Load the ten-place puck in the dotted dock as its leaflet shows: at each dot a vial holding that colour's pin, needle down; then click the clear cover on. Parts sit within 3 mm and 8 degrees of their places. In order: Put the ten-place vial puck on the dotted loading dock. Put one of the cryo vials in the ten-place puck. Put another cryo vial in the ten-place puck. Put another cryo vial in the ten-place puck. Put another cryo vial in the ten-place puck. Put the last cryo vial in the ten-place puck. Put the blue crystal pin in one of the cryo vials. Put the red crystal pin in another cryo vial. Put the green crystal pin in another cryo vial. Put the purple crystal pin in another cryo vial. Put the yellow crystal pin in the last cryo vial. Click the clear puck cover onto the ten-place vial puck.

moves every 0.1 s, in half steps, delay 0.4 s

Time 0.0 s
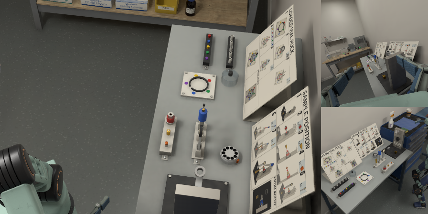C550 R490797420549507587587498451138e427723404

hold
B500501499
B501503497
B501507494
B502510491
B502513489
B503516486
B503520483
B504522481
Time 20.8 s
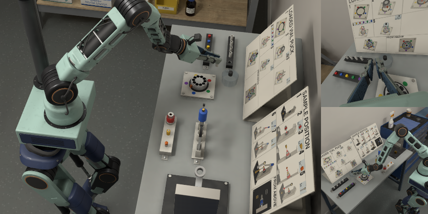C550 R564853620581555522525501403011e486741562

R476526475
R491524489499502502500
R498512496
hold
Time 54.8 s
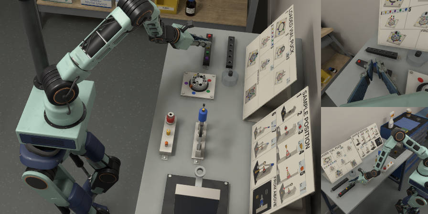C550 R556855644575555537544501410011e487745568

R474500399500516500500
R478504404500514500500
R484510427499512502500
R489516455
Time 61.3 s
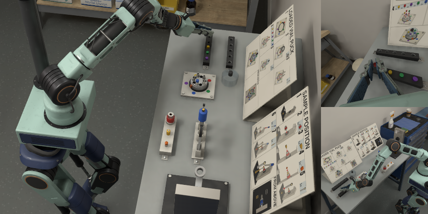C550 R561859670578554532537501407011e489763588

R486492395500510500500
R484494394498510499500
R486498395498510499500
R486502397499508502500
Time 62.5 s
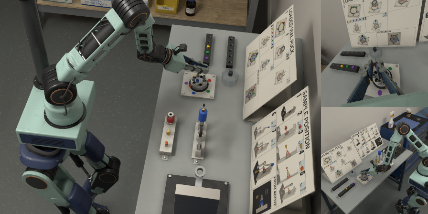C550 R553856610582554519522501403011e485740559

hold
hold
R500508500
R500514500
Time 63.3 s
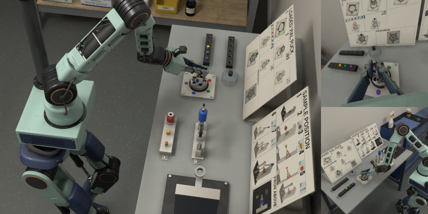C550 R553859610582554519522501402011e487742560

hold
hold
hold
R500502500500500500510
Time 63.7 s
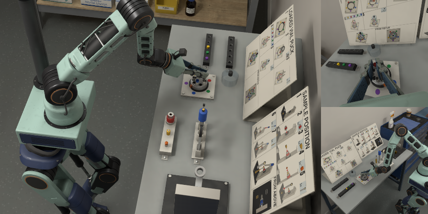C550 R553861610582554519522501402011e488743560

R500502500500500500505
hold
hold
hold
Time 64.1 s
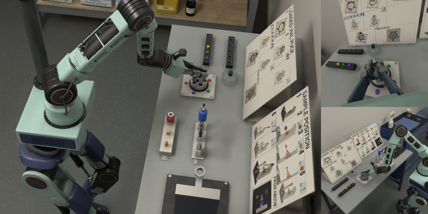C550 R553861610582554519522501402011e489744560

hold
R500488500
R499476504500498500500
R505474529500494500500
R511484563499488502507
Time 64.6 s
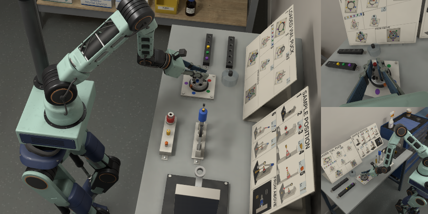C550 R553862610582554519522501402016e489744561

R515496586499482502500
R516504595499478502500
R516512599499476502500
R516518599499476502500e517532528
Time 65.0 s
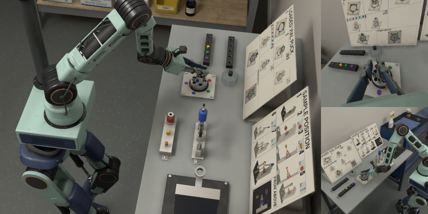C550 R553858612582554521524501403016e487741560

R515528594501476503500e521540530
R512534580501480503500
R507538550500486500500
R503536521
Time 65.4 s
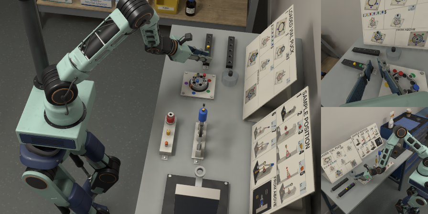C550 R557858632577555532538500408023e489746565

R499524504
R499512502
R500504500
hold
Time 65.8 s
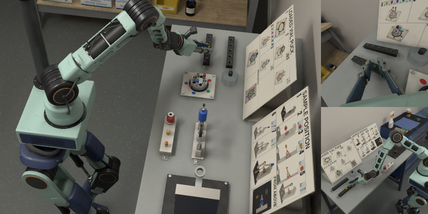C550 R560865649571557542551500414023e493754571

hold
hold
hold
R500502500500498500490
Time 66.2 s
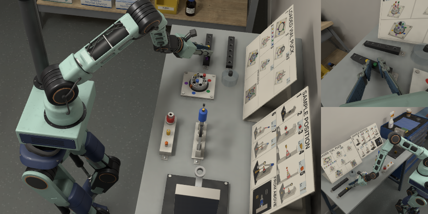C550 R560868650571556543552500414023e495758572

R500502500500498500490
R501502498500500500490
R500500500500500500485
hold
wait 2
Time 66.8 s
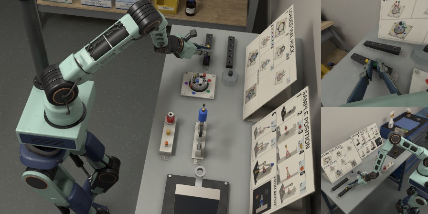C550 R560868650570556543552500415013e495758571

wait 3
R500488500
R499474497
R504458486
R511448469500504500500
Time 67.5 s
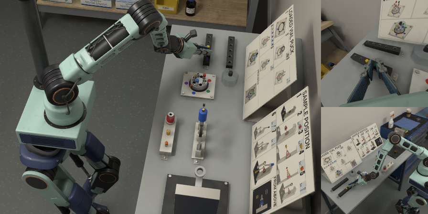C550 R560868650570556543552500415011e495758571

R513452441500506500500
R506466418500508500500
R500478406500508500500e484462451
R492486404500510500500e482464455
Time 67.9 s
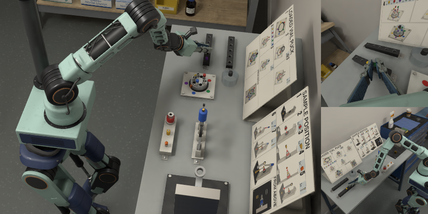C550 R560863649571556543552500415011e493753569

R482492404500510500500e484470456
R476498405500510500500
R471500409500510500500
R470504418499508502500
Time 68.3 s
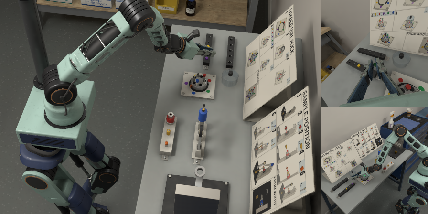C550 R561855632573556540548500412011e489744559

R477510444
R486516467500502500500
R494514487
R498510496
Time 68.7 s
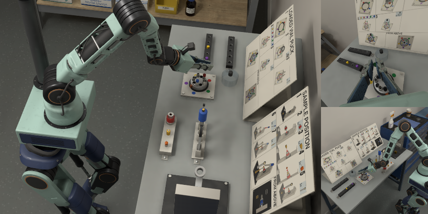C550 R555854609576556534541501409011e485737547

hold
hold
hold
R502506501
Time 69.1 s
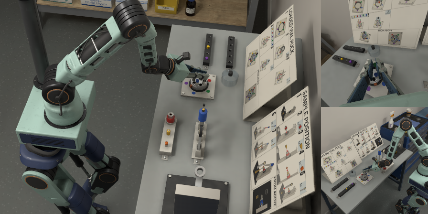C550 R553856603576556533539501408011e486738545

R502514501
R502518501
R500514500
R500510500
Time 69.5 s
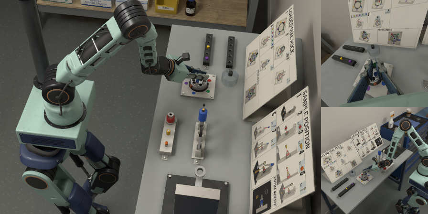C550 R552857603576556533539500408011e487738545

R500508500
R500506500
hold
hold
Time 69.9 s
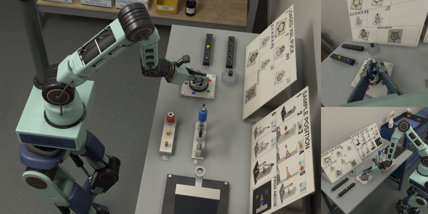C550 R553861603576556533539500408011e490741545

hold
R500502500500500500510
R500502500500500500505
hold
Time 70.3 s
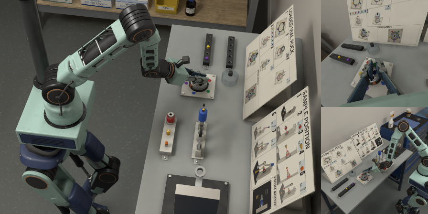C550 R553861603576556533539500408011e491742545

hold
hold
hold
R500488500
R501478506
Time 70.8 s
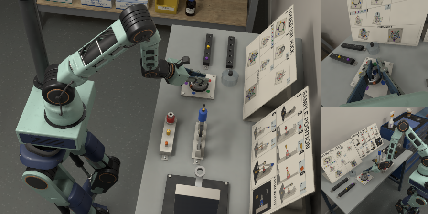C550 R553861603576556533539500408016e491742545

R505476529500504500500e478482529
R511480560500510500507
R511494584499514502500
R512504594499516502500
R512514597500518500500
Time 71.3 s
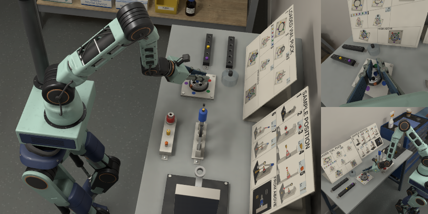C550 R553858604576556532539500408016e489740545

R512520597500518500500
R510528590499516502500
R509534578500514500500
R506536549500508500500
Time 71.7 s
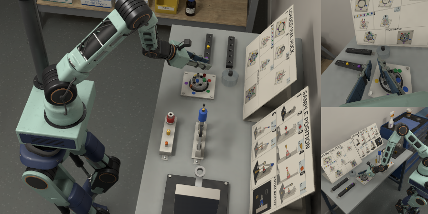C550 R556857622579557524529501404023e487742560

R503534521500504500500
R502522504
R502512501
hold
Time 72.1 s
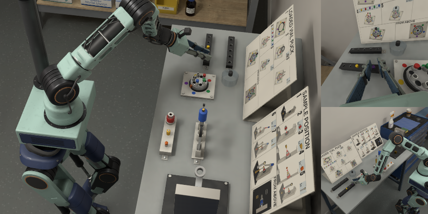C550 R558865642581558514517500401023e490756579

hold
hold
hold
R500502500500500500490
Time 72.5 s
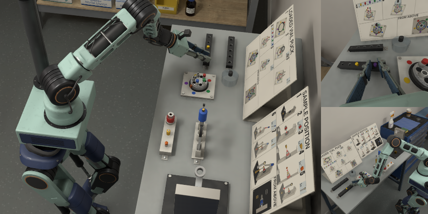C550 R558868642581557513516500401023e491759581

R500502500500500500490
R500502500500500500479
hold
hold
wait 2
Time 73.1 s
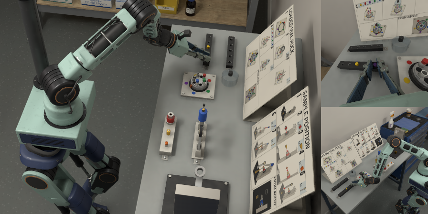C550 R558868642581557513516500401014e491759581

hold
R500490500
R499476497
R494456487500504500500
R487446472500508500500
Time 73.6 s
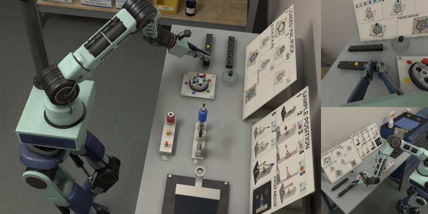C550 R558869642581557513516500401011e491759581

R477452448500514500500
R468464426500518500500
R460476416500520500500
R458484412498520499500
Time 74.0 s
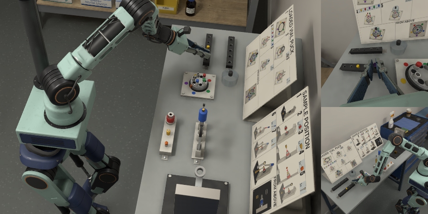C550 R557862640581557512514501401011e489755579

R461494414498520499500
R464502424499516502500
R474510445499512502500
R487516470498508499500
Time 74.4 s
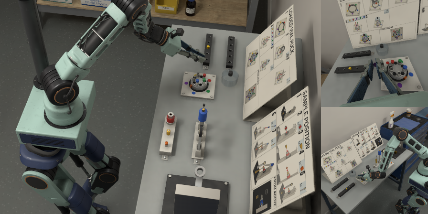C550 R548854621582557501500501400011e482742571

R494516487
R499508497
R500502500
hold
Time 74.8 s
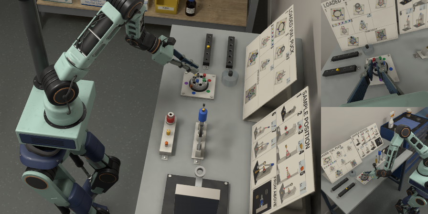C550 R542856609582557493491501400011e481740570

hold
hold
R500508500
R500516500
R500518500
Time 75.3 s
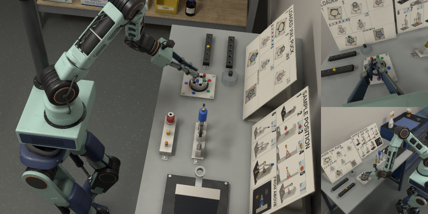C550 R542857609582557493491500400011e482741570

R500516500
R500510500
R500508500
hold
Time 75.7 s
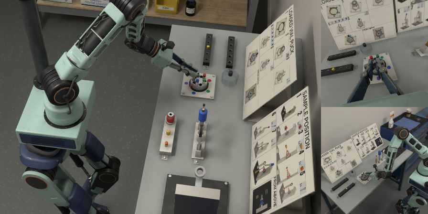C550 R542859608582557493491500400011e483742571

R500502500
hold
hold
R500502500500500500510
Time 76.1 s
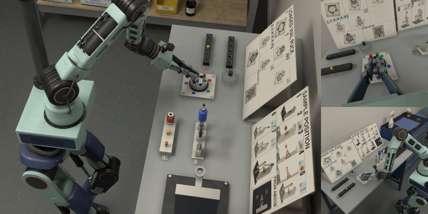C550 R542861609582557493491500400011e484744572

R500502500500500500505
hold
hold
hold
hold
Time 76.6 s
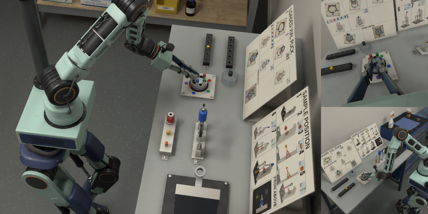C550 R542862609582557493491500400015e484744572

R500488500
R502476504500498500500
R511476531500492500500
R524482562500486500507
R532492586500480500500
R534502594500476500500
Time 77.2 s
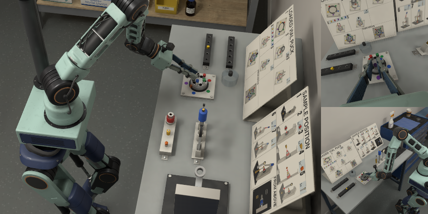C550 R542860609582557493491500400016e484744572

R534508597501474498500
R534510597501472498500
R534514597501472498500
R535518595501472498500
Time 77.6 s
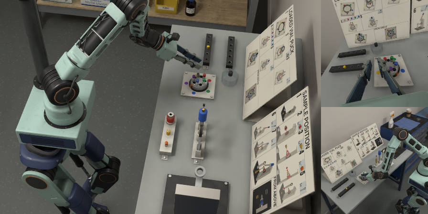C550 R548857626582557504505500400023e484745574

R534524590500474500500
R529530579502478501500
R518536553503484499500
R508536524e512532515
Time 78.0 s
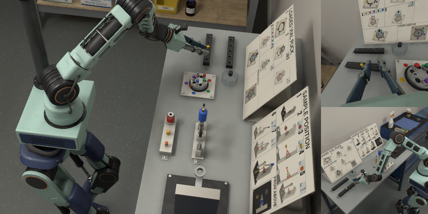C550 R556860647580556521525500403023e488753578

R503524507e505518511
R501510503
R498506499500498500500
hold
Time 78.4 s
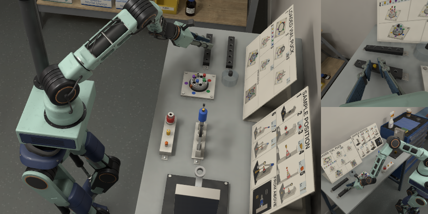C550 R561866659578556529535500406023e491760582

hold
hold
R501502498500500500490
R501502498500500500490
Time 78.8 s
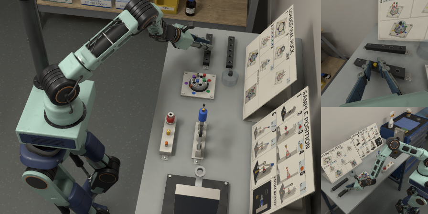C550 R561868659577555530536500407023e492763583

R500502500499500502490
R500502500499500502485
hold
hold
hold
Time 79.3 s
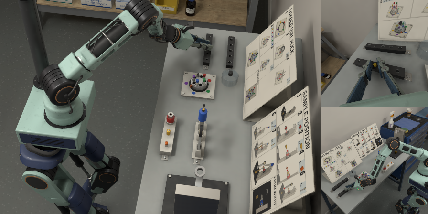C550 R561868659577555531536500407013e492763583

hold
hold
hold
R500490500
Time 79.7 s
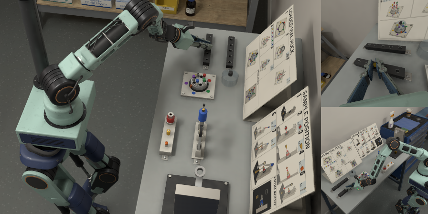C550 R561868659577556530536500407011e492763583

R499476497
R496456485
R492446468500502500500
R483454443500506500500
R475466421500508500500
R475476411500508500500
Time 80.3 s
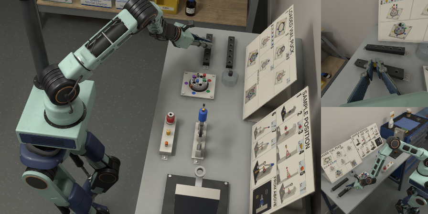C550 R560865659577556530537500407011e491761582

R475484407500508500500
R474490406500508500500
R475494407500508500500
R476500410499508502500
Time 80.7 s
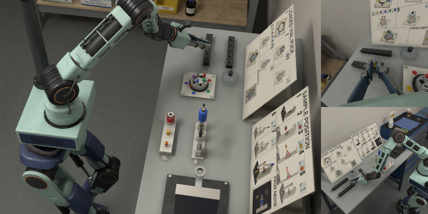C550 R556856645578556528533500406011e488749574

R478504418497506501500e486478474
R484510441498504499500e494490487
R490516467
R497516486
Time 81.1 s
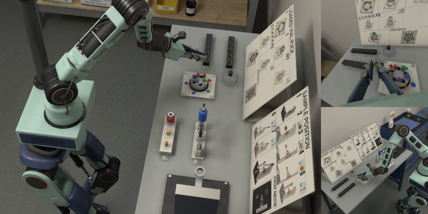C550 R550854624579556524528501404011e485741564

R499508494
R500502500
hold
hold
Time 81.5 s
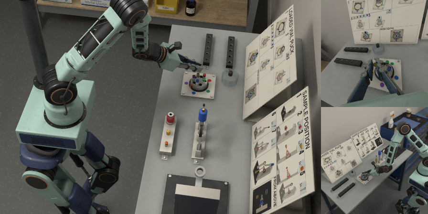C550 R547856613580556522526500403011e484738560

hold
R500508500
R500514500
R500516500
R500514500
